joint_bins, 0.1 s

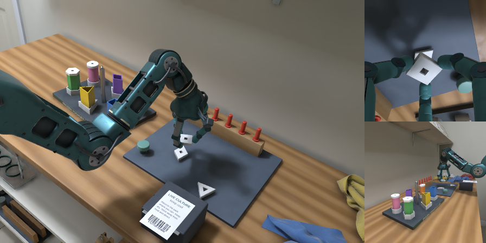R joints 8 30 98 -28 -96 -145, 550 -119 97, 1 -1 -100, -58 81 -1, 40, tips 0 -27 151, 24 14 152, -25 15 152. Torso joints 686. Base. Camera -79 -485 711, 68 41 -61, 58 -81 10

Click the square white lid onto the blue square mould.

117 126 136 132 125 120 43 128 128 128 128 128 128 128 128 128 128 128 128 128
